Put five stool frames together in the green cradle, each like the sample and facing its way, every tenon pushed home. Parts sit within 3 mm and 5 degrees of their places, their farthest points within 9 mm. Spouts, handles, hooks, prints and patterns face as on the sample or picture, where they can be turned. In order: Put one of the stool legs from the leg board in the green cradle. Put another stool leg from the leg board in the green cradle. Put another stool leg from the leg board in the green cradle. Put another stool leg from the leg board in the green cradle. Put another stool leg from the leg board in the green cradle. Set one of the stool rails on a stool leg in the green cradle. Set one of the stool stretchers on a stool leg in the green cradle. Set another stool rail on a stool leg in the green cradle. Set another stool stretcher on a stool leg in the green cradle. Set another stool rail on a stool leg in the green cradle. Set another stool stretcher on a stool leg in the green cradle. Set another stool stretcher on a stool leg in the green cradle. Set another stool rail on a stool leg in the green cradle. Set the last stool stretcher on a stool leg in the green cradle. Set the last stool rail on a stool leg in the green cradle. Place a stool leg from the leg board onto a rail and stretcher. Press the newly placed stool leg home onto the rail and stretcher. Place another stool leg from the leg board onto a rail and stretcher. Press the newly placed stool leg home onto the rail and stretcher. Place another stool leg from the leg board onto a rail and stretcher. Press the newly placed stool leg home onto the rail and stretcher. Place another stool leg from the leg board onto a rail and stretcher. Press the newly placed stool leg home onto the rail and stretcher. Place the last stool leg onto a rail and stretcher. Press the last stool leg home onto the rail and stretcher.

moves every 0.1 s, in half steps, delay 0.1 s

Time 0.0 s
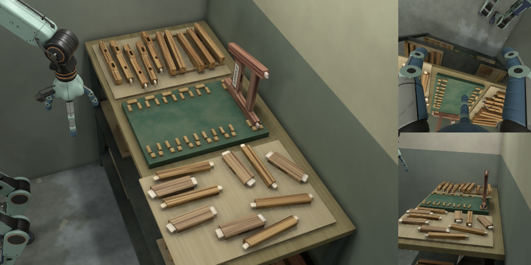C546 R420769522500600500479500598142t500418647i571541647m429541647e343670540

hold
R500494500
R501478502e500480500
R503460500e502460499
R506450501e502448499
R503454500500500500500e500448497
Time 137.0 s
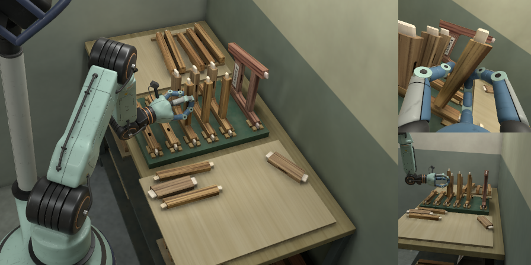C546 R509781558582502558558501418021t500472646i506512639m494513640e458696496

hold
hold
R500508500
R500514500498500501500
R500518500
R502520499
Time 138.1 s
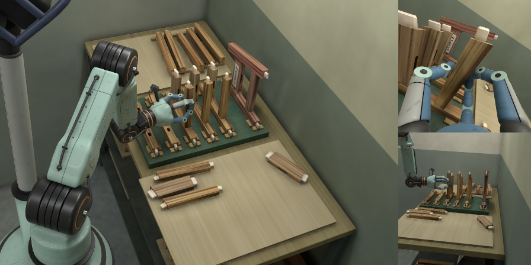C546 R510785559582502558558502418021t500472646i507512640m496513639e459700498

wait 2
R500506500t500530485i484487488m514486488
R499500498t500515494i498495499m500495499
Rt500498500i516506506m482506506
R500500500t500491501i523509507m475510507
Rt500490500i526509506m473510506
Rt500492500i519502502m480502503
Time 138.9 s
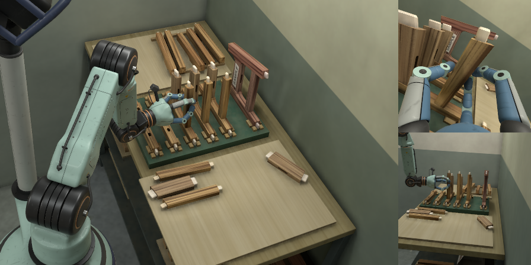C546 R509785559582503558558501418037t500469646i517517644m483517644e459699498

Rt500497500i508499501m492498501
Rt500501500i501497500m499497500
Rt500501500
Rm502499500
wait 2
R480500491
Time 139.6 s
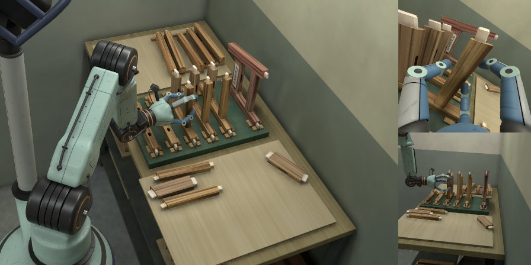C546 R509785559582503558558501418059t500463647i533519647m468519647e459699498

R458500480497498500500
R437500471479490499500
R431502461456480500500
R451506450435474497500
R477514441424468493500
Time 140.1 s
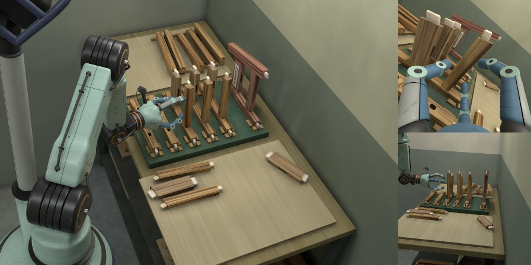C546 R497785553577513563564488424059t500463647i533518647m468519647e453692495

R505520437420464491500
R523522434420462488500
R531522430420458485500
R532520429423454486500
R529520429427450487500
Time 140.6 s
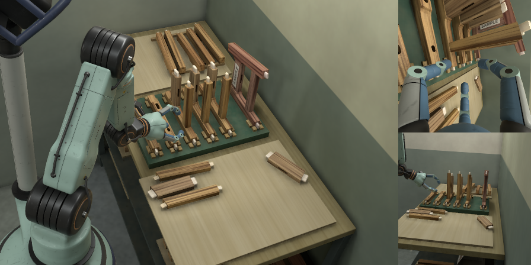C546 R498791536559551562577440476059t500463647i533518647m468519647e460674476

R528520430431444489500
R524520428434440490500
R521520428437436490500
R518520431441434492500
R518520431444432495500
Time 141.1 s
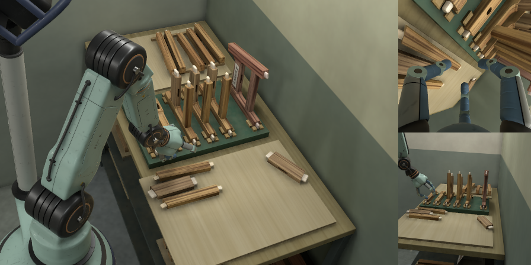C546 R505797516538580546559440554059t500463647i533518647m468519647e466666459

R512520433448428499500
R509520435451428504500
R507520442457434504500
R506518448462438508500
R503518451466440510500
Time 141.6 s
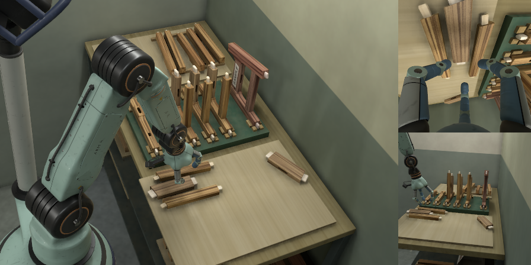C546 R507803498517596522506476597059t500463647i533518647m468519647e471665454

R500524453469444513500
R498528460473454515500
R498530476482474510500
R498524488491488505500
R499512496
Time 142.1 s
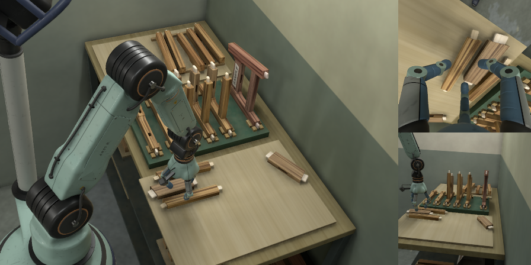C546 R507810486501600501464499593059t500463647i533518647m468519647e478670456

hold
hold
hold
hold
R508514504
R514528507
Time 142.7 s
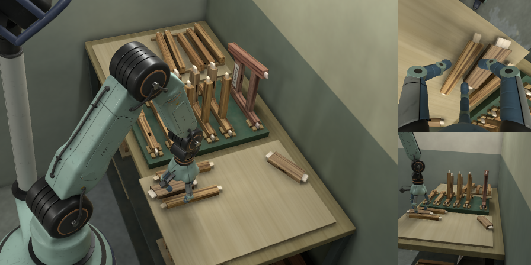C546 R507811486500600500462500593059t500463647i533518647m468519647e479671457

R514534507
R508528504
R503518500
hold
R503500495
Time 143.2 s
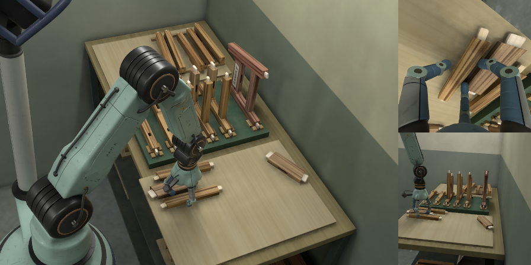C546 R509818487500600500462500593059t500463647i533518647m468519647e484676461

R505500488
R506500482
R504500483
R502502493
R500504503
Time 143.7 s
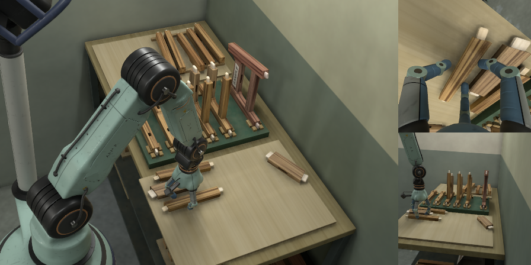C546 R510818484500600500463500593059t500463647i532518647m468519647e485676459

hold
R500502503
hold
hold
R497506500
R494512499
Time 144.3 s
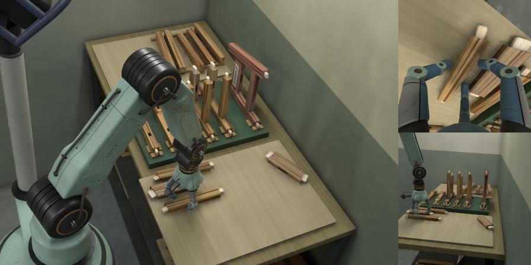C546 R510819484500600500462500593059t500463647i532518647m468519647e485676460

R493514498
R494512499
hold
hold
R500500500t500506500i494497500m505497500
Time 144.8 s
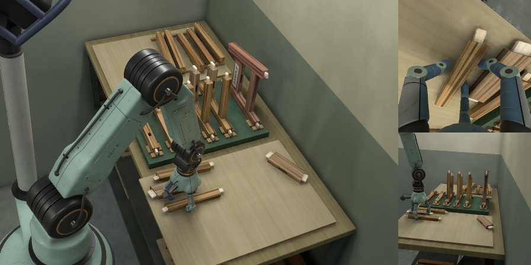C546 R509822484500600500463500593059t500463647i532518647m468519647e486678461

Rt500512500i489494500m511494500
Rt500512500i489494500m511494500
Rt500508500
Rt500510496i488492494m512491494
Rt500522489i476483484m524483484
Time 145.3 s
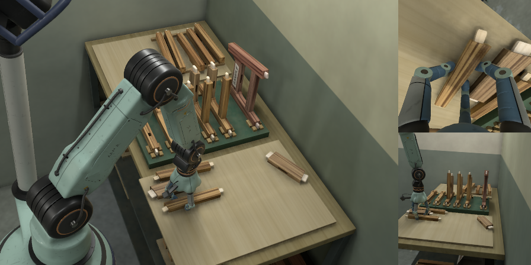C546 R509822484500600500462500593040t500471648i523515647m477515648e486678461

Rt500531482i468478475m531478475
Rt500532482i477480482m523480482
Rt500534482i480481483m520481483
Ri482481485m518481485
hold
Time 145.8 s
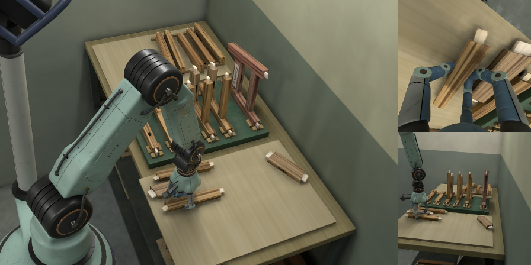C546 R509822484500600500462500593021t500471646i506512639m494512639e486678461

R500496500
R500478500
R498456501503504497500
R493440514514526491500
R486434527527550485500
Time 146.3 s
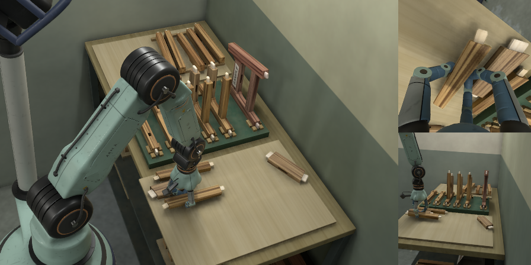C546 R509817484501600501464499593021t500472646i506512640m494512640e483674459

R482438538537566482500
R480448542541574484500
R483456545542572491500
R484458547543566496500
R481456555549564496500
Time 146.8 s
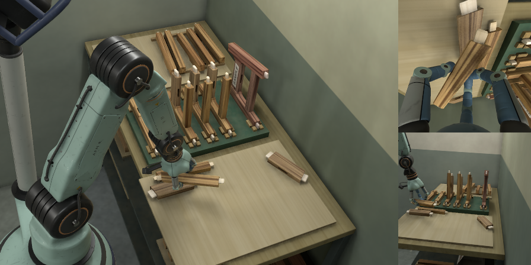C546 R505802494522594526519470593021t500472646i506512640m494512640e469663451

R479458559554566499500
R481460562558566504500
R483460564562564506500
R484460565565560509500
R485462567567556512500
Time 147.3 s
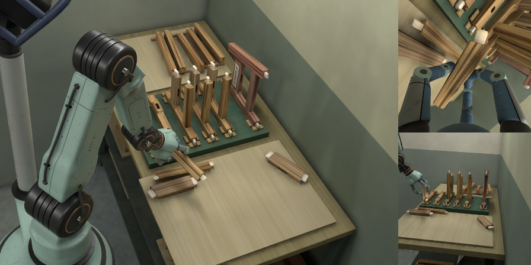C546 R501790511545575549564435541021t500472646i506512640m494512640e461661453

R485466567570552512500
R483466571573550513500
R485468570575546513500
R485470570578542513500
R486474571581536511500
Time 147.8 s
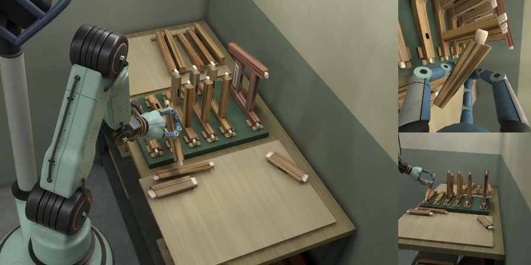C546 R497780530565545562574443463021t500472646i506512640m494512640e456667469

R488478570582530508500
R490484566576524507500
R491490562563518505500
R493502545544510503500
R495518525521504501500
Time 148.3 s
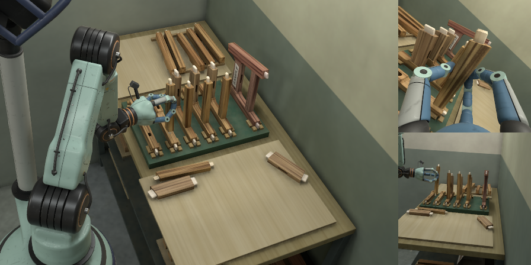C546 R494773548579508561561493421021t500472646i506512640m494512640e449684490

R498518510
R500508503502500499500
hold
hold
hold
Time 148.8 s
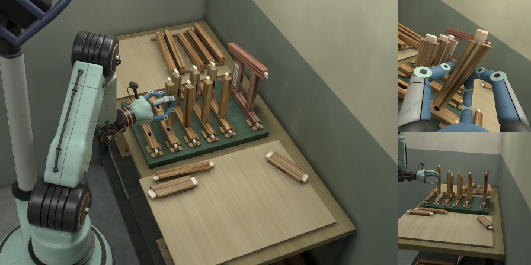C546 R494776551580502560560501420021t500472646i506512640m494512640e448690495

R500508500500504500500
R500514500500506500500
R498516501
R500514500500502500500
R500512500
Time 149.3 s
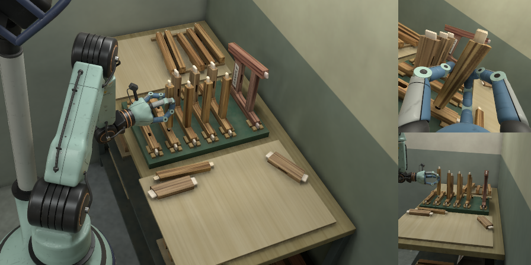C546 R493779551582502557557501418021t500472646i506512640m494512640e447692497

R501510502
R501506502
R500504500
hold
R498500501
hold
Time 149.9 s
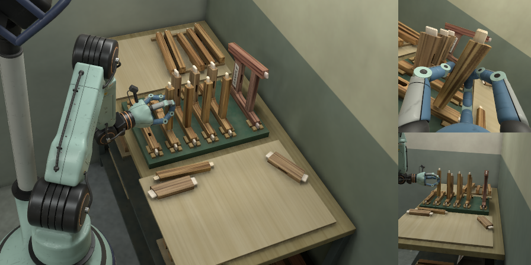C546 R494781552582501557557501418021t500472646i506512640m494512640e447694498

R500500500
hold
hold
R502508499
R502516499503500500500
R502520499
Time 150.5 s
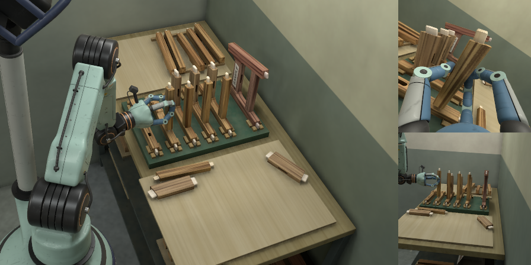C546 R494782551582501557557501418021t500472646i506512640m494512640e447695498

R500520500
R500520500
R500518500
R502516499
R502514499
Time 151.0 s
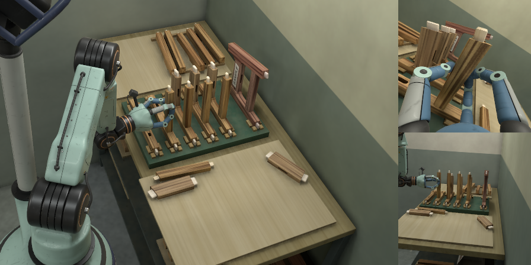C546 R494785551582500557557502418021t500471646i507512640m496512640e448699501

hold
R500512500496500501500
hold
R502512499
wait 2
R500506500t500518493i489490493m509491493
R500500500t500501500i499500500m501500500
R500500500t500498500i502501500m498501500
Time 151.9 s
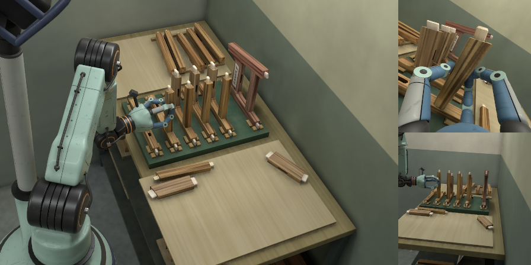C546 R494785551582501557557502418021t500471646i507512640m496512640e448699501

Rt500496500i503501500m497502500
Rt500491499i514505502m485506502
Rt500489499i519507504m481507504
Rt500495500i520505505m480504505
R500498500t500502500m486501504
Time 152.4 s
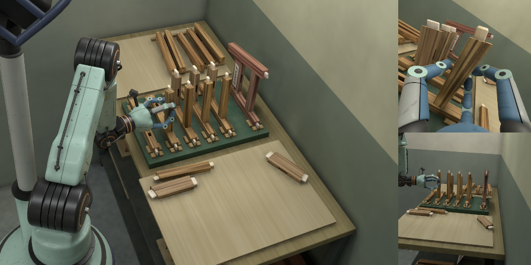C546 R494785551582501557557501418042t500461646i518517643m484517642e448698500

Ri506500502m491500503
R500500500i503500501m495500501
hold
hold
R481500493t500494500i506503500m494503500
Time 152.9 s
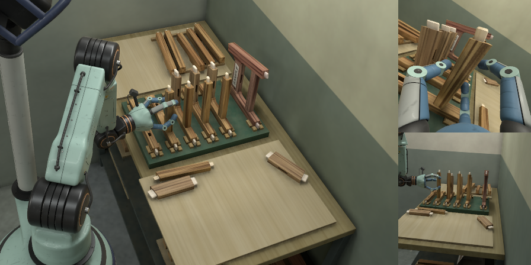C546 R494785551582501557557501418057t500463646i531519647m469519646e448698500

R459500482497498500500t500489500i510505500m489506500
R441500473480490501500m490505500
R438500469460480502500t500494500i506503500
R447506464440470500500
R467514460427464496500
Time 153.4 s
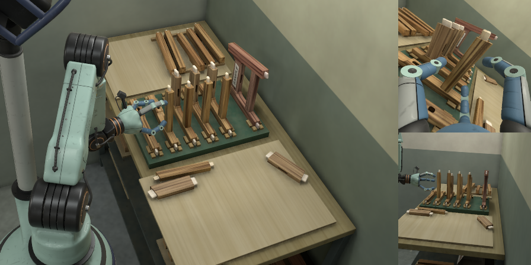C546 R482785546577511562563489423079t500453646i541523647m459524646e441692497

R496520454420460494500
R522524451421458493500
R533526446423454488500
R534526444427450487500
R531524443430446488500
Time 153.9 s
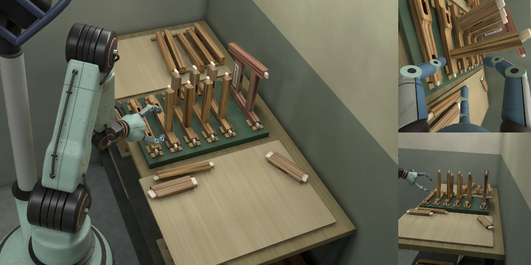C546 R482792534556552565580445475080t500452646i542524647m458524646e451673479

R528520443434442487500
R522520442437436487500
R520520442440432487500
R518520443445430491500
R515520446447428492500
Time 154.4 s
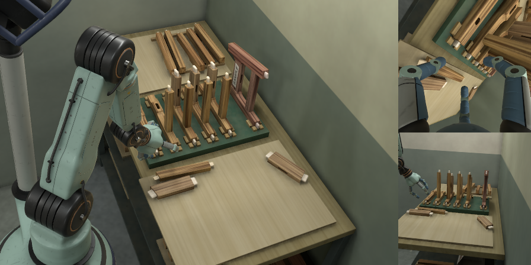C546 R488798518532581549562443553080t500452646i542524647m458524646e461664461

R513520447451426494500
R509520451453424497500
R507520452455424499500
R506520454457426502500
R504522458463432505500
